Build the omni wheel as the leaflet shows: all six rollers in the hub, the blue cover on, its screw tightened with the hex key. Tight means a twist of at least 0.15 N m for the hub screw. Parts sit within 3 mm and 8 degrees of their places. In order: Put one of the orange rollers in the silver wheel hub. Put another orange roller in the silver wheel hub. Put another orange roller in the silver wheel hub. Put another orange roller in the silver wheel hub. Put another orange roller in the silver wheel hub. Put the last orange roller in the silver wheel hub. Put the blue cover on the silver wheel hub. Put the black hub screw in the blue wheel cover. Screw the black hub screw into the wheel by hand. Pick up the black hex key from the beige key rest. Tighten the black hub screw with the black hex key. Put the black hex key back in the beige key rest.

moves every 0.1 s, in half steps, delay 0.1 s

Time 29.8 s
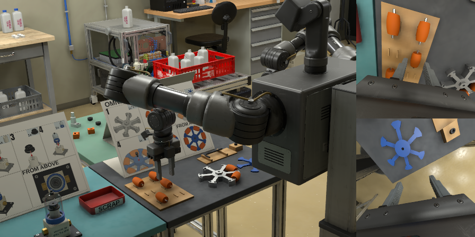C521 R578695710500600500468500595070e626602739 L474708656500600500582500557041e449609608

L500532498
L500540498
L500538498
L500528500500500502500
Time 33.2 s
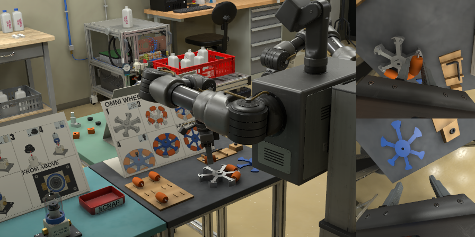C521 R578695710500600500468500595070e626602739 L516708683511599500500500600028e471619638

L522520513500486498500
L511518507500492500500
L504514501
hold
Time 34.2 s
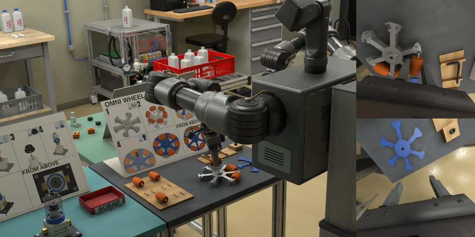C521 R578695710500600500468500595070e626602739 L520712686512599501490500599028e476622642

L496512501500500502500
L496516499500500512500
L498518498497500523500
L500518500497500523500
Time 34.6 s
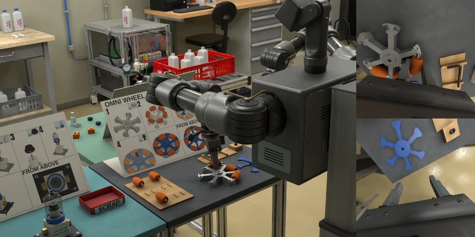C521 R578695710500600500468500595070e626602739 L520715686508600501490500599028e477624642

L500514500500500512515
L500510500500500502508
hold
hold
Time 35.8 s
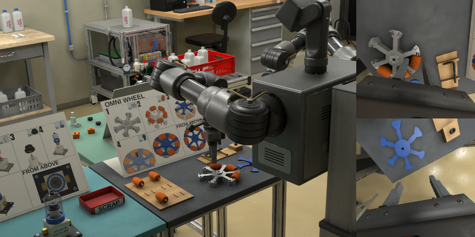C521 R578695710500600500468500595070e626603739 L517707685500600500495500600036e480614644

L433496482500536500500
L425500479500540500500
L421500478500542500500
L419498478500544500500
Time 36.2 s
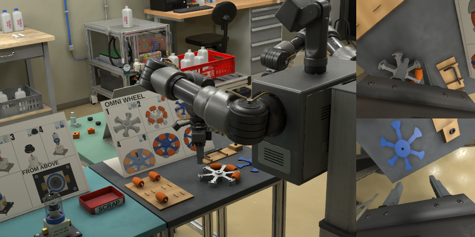C521 R578695710500600500468500595070e626603739 L504707682500600500519500598036e473611638

L419498478500544500505
L419498478500544500500
L421498478500542500500
L421498478500542500500
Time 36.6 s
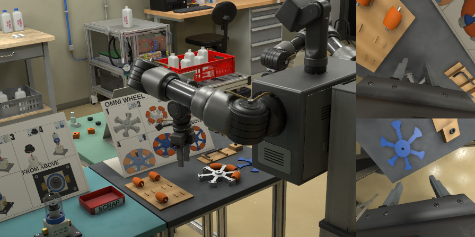C521 R578695710500600500468500595070e626603739 L488706678500600500547500588041e465609630

L421498478500542500500
L421500480500542500500
L425500479500540502500
L435500482500536502500
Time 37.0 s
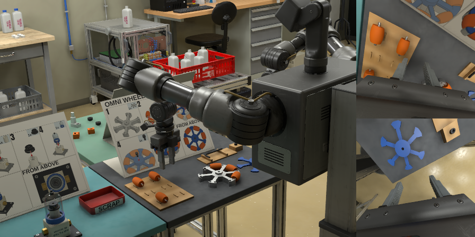C521 R578695710500600500468500595070e626603739 L473706674500600500569500572041e459607623

L448502484500530500500
L465506490500520500500
L477508495500512500500
L490506497
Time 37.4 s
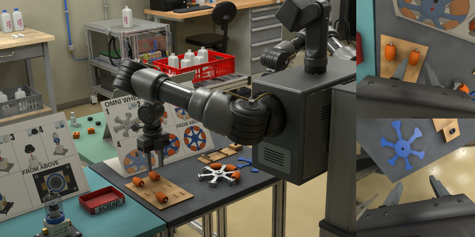C521 R578695710500600500468500595070e626603739 L464707671500600500581500559041e456606618

hold
hold
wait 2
L500508500
L502518500
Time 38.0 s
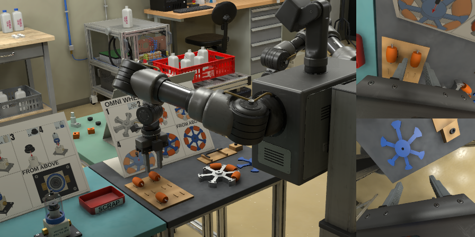C521 R578695710500600500468500595070e626603739 L463707671500600500582500558041e455607618

L502532498
L500540498
L500538498e497536504
L500528500e496532502
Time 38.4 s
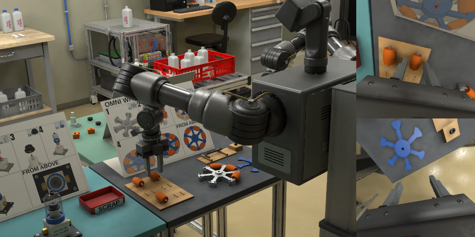C521 R578695710500600500468500595070e626603739 L463713671500600500582500558041e455610619

Le496520499
L500504500
hold
L502500500500500500480
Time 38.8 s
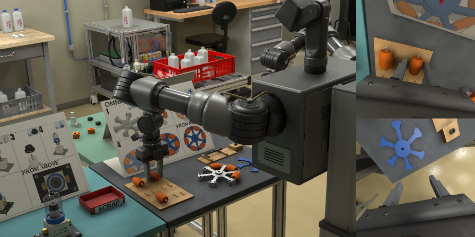C521 R578695710500600500468500595070e626602739 L463716671500600500582500558041e454615619

hold
L500500500
hold
hold
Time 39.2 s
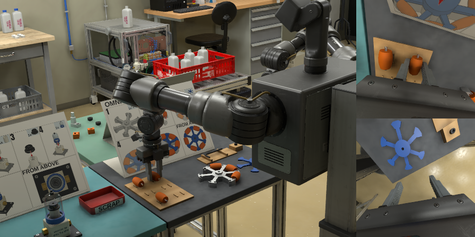C521 R578695710500600500468500595070e626602739 L463716671500600500582500558029e454615619

hold
L500498500500500500492
L500488500
L502474500
L510458497500496502500
L521452493500490502500
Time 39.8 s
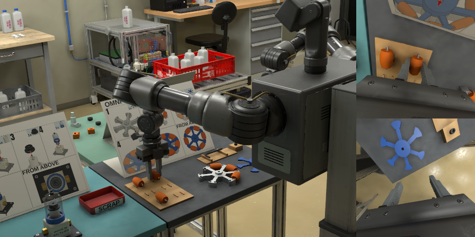C521 R578695710500600500468500595070e626602739 L463714671500600500582500558028e454613618

L537464491500482502500
L551482487500474502500
L566496483501466504500
L578500480501462504500
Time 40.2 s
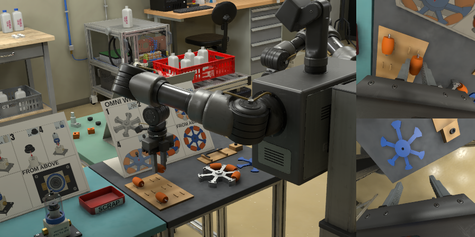C521 R578695710500600500468500595070e626602739 L469708669499600501575501566028e454609617

L586500479502458504500
L586500477502456504500
L586500477502456504500
L586500477501456504500e534498542
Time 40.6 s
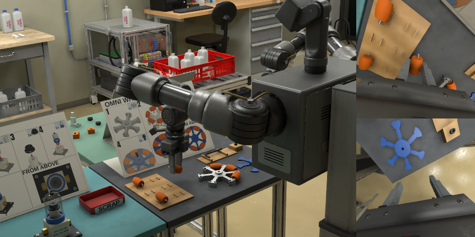C521 R578695710500600500468500595070e626602739 L485708665495600501555501584028e456611621

L586500477501456504500
L586500477501456504500
L588500479502456504500e555486555
L586500477502456504500e566478558
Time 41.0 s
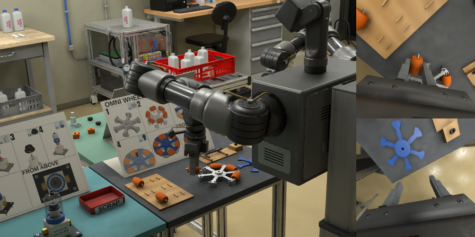C521 R578695710500600500468500595070e626603739 L501708661492600501528502596028e463611629

L580498478503458506500
L574500478501462504500
L560508484500470502500
L547518488500476502500e545506535
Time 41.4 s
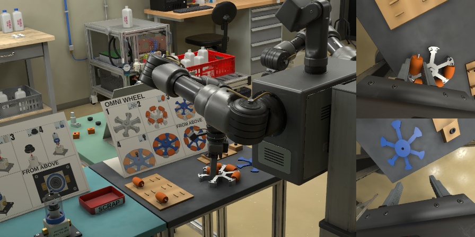C521 R578695710500600500468500595070e626603739 L517708657489599500501500600028e475608639

L529522492500486502500e536500526
L515520494500492500500e528496517
hold
hold
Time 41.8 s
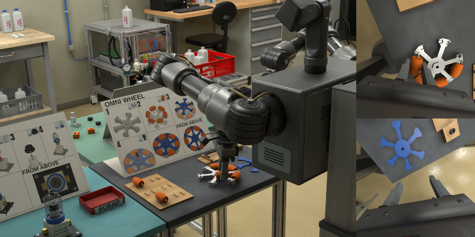C521 R578695710500600500468500595070e626603739 L523711655488599498490500599028e483609645

L498500500
hold
hold
hold
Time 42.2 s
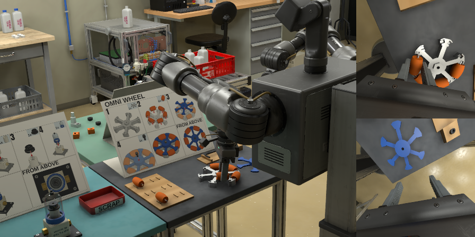C521 R578695710500600500468500595070e626602739 L523712655489599498489500599028e483609645

L498504500500498502500
L498508500
L500512500
L502514500502498498500
L504516499502498488500
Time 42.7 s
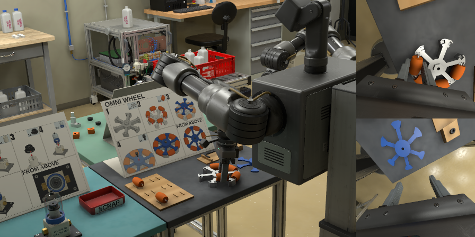C521 R578695710500600500468500595070e626602739 L523713655488599498488500599028e483610645

L502516500503500475500
L500516500503500477500
L498516498502500488514
L502512500502500498508
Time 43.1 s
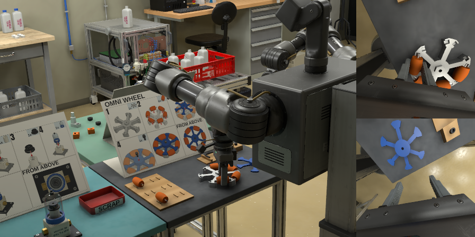C521 R578695710500600500468500595070e626602739 L524716655499600500488500599028e475615641

hold
hold
L500496498
L498486498
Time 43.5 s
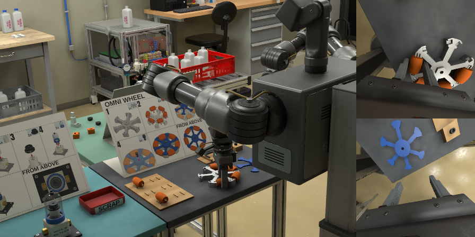C521 R578695710500600500468500595070e626602739 L524718655500600500488500599036e474616640

L498472498
L496454499500504500500
L489444495500508500500
L476454489498514500500
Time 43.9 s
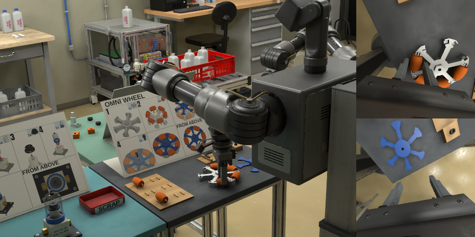C521 R578695710500600500468500595070e626602739 L523713655500600501489499599036e474612639

L462474483498520500500
L449490476500528500500e460482459
L436496470500536500500e451486448
L429498465500540500500e448490440
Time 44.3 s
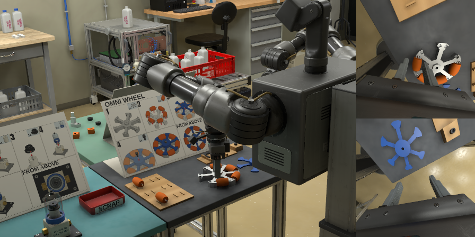C521 R578695710500600500468500595070e626603739 L517707652500600500501500600036e468606633

L427498465500544500500
L425500463500544500500
L425500465500544500505
L423500465500544500500
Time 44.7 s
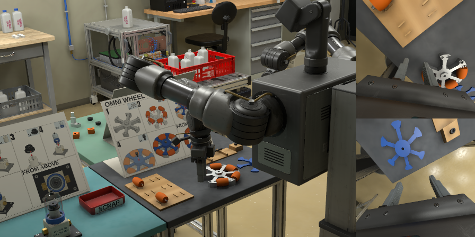C521 R578695710500600500468500595070e626603739 L503706646500600500529500596036e458605621

L425498465500544500500
L425498463500544502500
L427498465500542502500e466494426
L427498467500542500500e470494425
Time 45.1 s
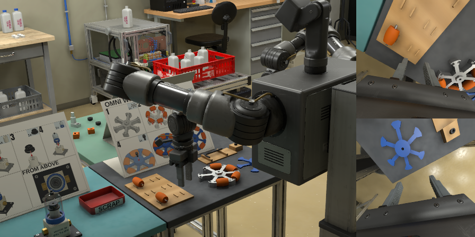C521 R578695710500600500468500595070e626603739 L489706639500600500555500583041e449605605

L429498469498540500500e475494431
L438502470500536500500
L450504474500530500500e483512448
L467506482500520500500e485520460
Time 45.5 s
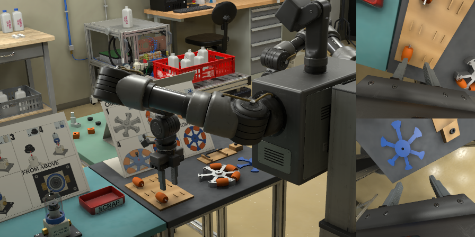C521 R578695710500600500468500595070e626603739 L475706633500600500575500566041e443605592

L479508491500512502500e489524475
L490506497500506502500
hold
L500500500
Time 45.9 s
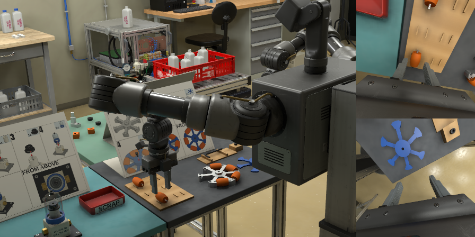C521 R578695710500600500468500595070e626603739 L470707630500600500582500558041e441608586

hold
hold
L500508500
L502516500
L502530500
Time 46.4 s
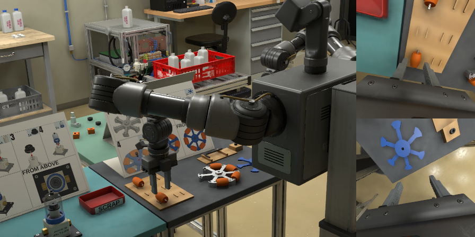C521 R578695710500600500468500595070e626603739 L470708630500600500582500558041e441609586

L502540500
L500538500
L498528500
hold
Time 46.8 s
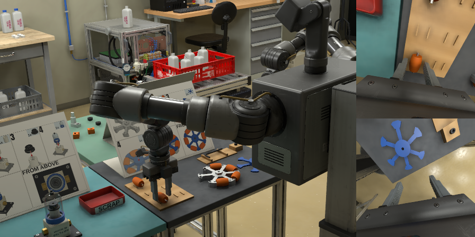C521 R578695710500600500468500595070e626603739 L470714630500600500582500558041e441614588

hold
L502500500
L502500500500500500480
hold
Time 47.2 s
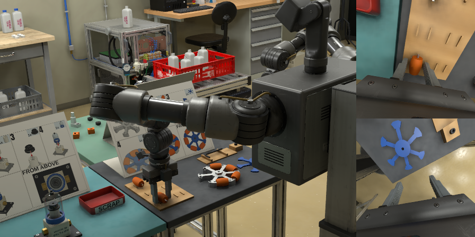C521 R578695710500600500468500595070e626603739 L470716630500600500582500558041e441615588

hold
hold
L500498500
L500488500
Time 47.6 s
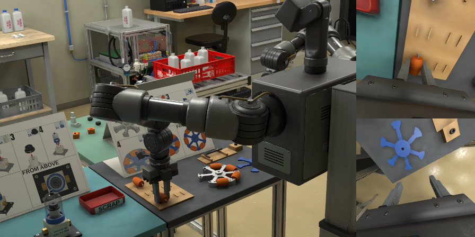C521 R578695710500600500468500595070e626603739 L470716630500600500582500557029e441615588

L500474500500502500492
L505460507500506500500
L512454515500510500500
L522466527502516500500
